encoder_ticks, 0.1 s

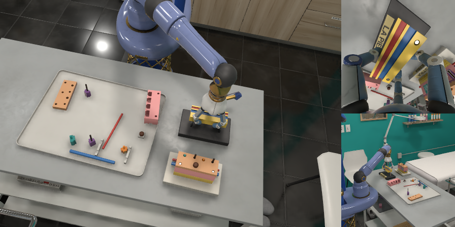R joints -19 61 46 55 -40 78 54, 541 376 894, -1 0 -100, 100 3 -1, 60, tips 0 -47 147, 27 18 146, -30 18 146. Torso joints 485. Base. Camera 1162 271 1805, -56 -3 -83, -20 98 9
1836,2741,2575,2670,1594,2936,2663,60,0,-47,147,27,18,146,-30,18,146,485,0,0,2048

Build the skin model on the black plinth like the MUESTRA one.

1837,2754,2566,2682,1590,2912,2666,45,0,-34,145,24,10,144,-30,11,145,485,0,0,2048
